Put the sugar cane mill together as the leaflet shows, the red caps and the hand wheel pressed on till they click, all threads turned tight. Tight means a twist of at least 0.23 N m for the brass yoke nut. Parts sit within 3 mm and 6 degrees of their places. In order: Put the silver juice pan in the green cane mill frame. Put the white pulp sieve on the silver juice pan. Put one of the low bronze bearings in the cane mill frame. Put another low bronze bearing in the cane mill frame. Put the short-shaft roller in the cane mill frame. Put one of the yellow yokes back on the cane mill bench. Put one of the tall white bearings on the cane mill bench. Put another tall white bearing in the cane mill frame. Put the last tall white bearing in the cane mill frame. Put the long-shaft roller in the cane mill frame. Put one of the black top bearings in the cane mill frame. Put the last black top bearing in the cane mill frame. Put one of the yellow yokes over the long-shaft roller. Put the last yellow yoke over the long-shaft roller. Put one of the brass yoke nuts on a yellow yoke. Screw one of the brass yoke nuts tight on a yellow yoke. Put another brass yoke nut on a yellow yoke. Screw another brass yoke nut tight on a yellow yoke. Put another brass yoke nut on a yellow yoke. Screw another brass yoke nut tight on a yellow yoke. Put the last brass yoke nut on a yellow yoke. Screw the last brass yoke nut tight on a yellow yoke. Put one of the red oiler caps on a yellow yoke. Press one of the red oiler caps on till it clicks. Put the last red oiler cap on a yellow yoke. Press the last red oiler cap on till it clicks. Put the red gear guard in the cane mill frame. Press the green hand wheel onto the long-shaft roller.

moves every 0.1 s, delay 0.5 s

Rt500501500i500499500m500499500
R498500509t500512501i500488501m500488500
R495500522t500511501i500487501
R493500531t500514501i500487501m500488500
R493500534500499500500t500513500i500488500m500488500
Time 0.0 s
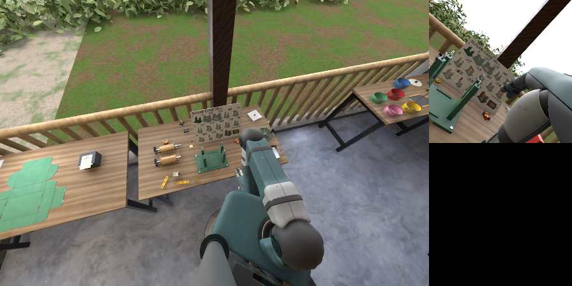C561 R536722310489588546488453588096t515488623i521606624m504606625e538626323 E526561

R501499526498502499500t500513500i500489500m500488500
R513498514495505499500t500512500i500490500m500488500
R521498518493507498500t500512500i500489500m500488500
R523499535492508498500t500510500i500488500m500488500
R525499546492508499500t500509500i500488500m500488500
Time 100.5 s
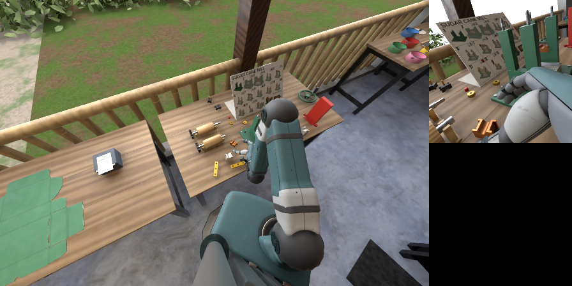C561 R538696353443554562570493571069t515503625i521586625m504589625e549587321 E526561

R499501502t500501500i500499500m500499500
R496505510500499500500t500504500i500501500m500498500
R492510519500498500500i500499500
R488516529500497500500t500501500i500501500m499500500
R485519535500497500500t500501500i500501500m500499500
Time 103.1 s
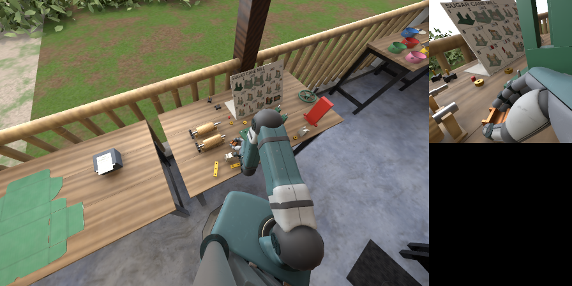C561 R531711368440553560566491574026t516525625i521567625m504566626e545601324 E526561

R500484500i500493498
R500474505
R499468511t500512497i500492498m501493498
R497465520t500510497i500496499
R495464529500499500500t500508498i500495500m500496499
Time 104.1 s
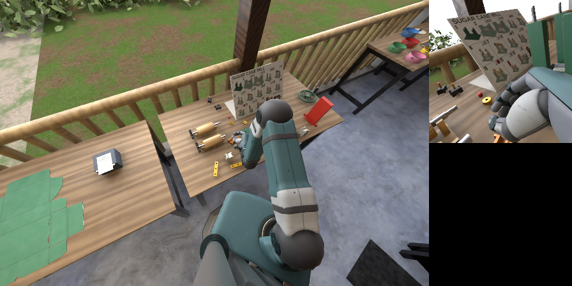C561 R531695375440553560566491574004t516540621i521558623m505560624e545587321 E526561

R500500500t500505500i500494500m500495500 B500500500
R502500498t500490500i500509500m500510500
R508501490500502500500t500478500i500521500m500516500
R515503482501503501500m500516500
R521505473502505502500m500514500
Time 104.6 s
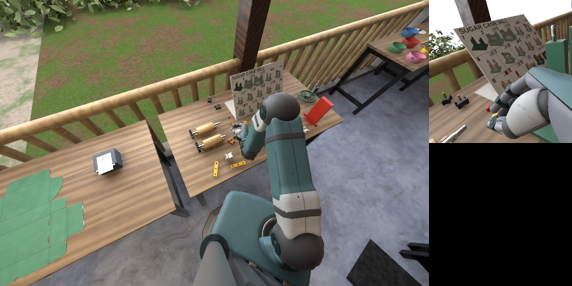C561 R529688382439553560566491575006t515537624i521558626m504557625e545578318 E526561

R524506467502505502500
R525506464501506501500
R522505467501505501500
R516504475501504501500
R510503484501503501500
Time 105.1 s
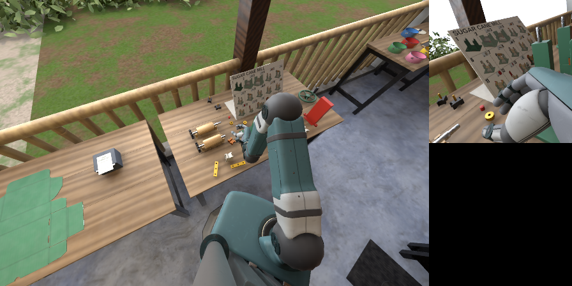C561 R534688377441551562568491573035t515521625i521573626m504569625e546578318 E526561

R505502492
hold
hold
hold
B499500507
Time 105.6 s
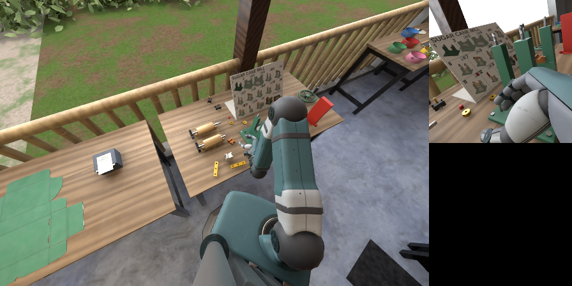C561 R545691361446549568575491566043t515518624i521575626m504576625e553583320 E526561

B498500522
R499499500 B497500542
B495500555
R499500500 B495500559
B495500554
B496500540
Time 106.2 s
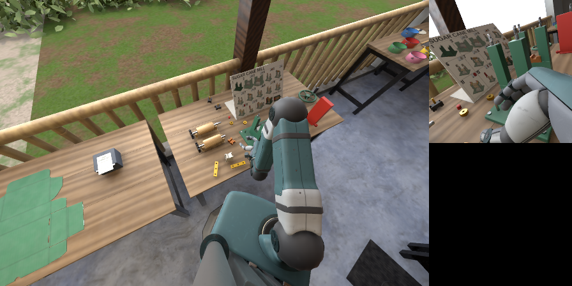C561 R545691359446548569575491565043t515518624i521575626m504576625e554584321 E526561

B498500521
R501500500
R502500500
hold
hold
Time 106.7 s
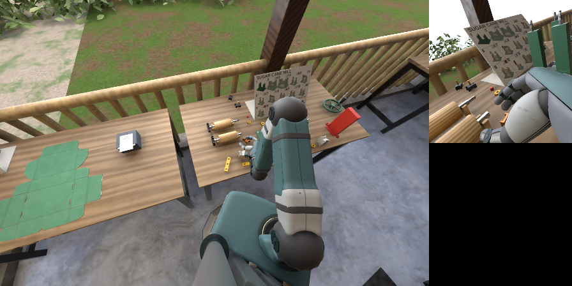C561 R545691360446548569575491565043t515518624i521575626m504576625e554584321 E526561

hold
hold
R507500509500502500500
R514500519500503500500
R522500527500505500500
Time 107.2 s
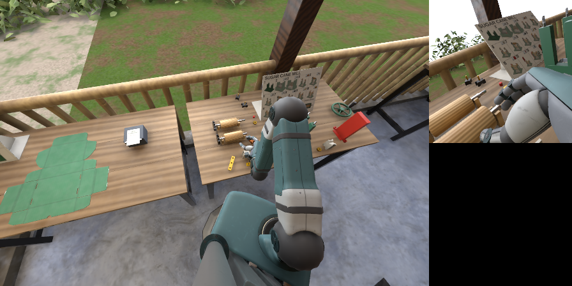C561 R546691359446549569575491565043t515518624i521575626m504576625e554584321 E526561

R527500531500506500500
R524500526500505500500
R518499517500503500500
R510499508500502500500
R504500503
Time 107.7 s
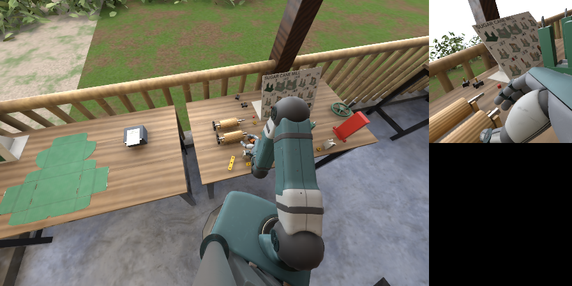C561 R548691364448548570577491564043t515518624i521575626m504576625e556584320 E526561

hold
hold
R503508499
R505518499500501500500
R507527499500501500500
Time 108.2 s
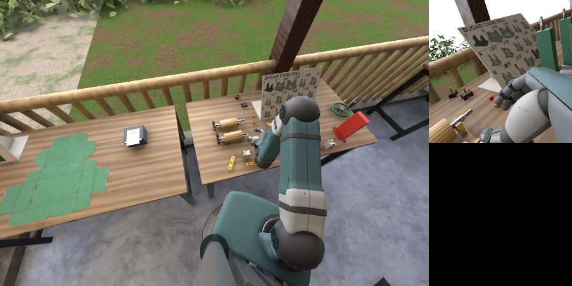C561 R558691375452548574581492558043t515518624i521575626m504576625e561583320 E526561

R508531499500502500500
R507528499
R504523500
R502519500
R501515499
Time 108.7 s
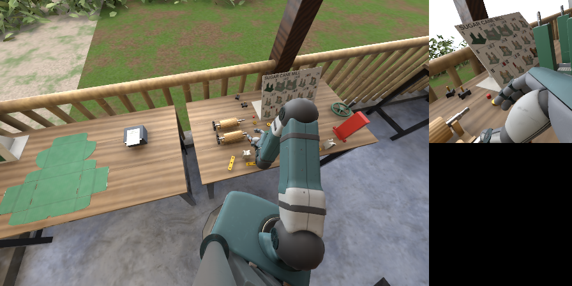C561 R560695375453548574582491557043t515518624i521575626m504576625e562587321 E526561

R501509499
hold
hold
hold
Rt500506500i500493499m500495500
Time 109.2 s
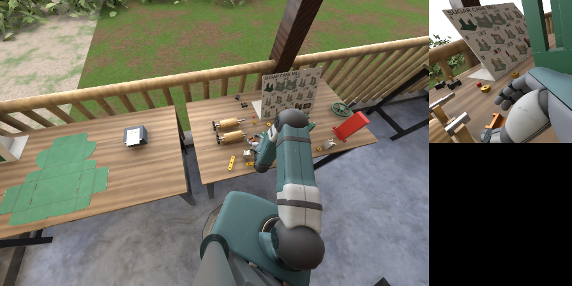C561 R562709375455548575583491556043t515518624i521575626m504576625e564601324 E526561

hold
Rt500506500i500494500m500495500
Rt500505500i500496500m500495500
Rt500504500i500496500m500495500
Rt500504500i500494500m500495500
Rt500499500i500499500m500495500
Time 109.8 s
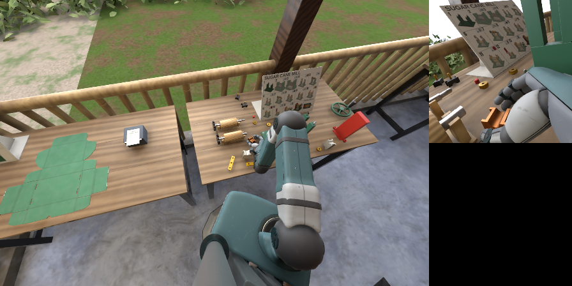C561 R562711375455548575583491556041t515519624i521574626m504575625e564603324 E526561

Rm500495500
Rt500503499i500497499m499500500
Rt501511498i500492498m500499499
Rt501518496i500489497m500498498
Rt501521494i499487496m500495497
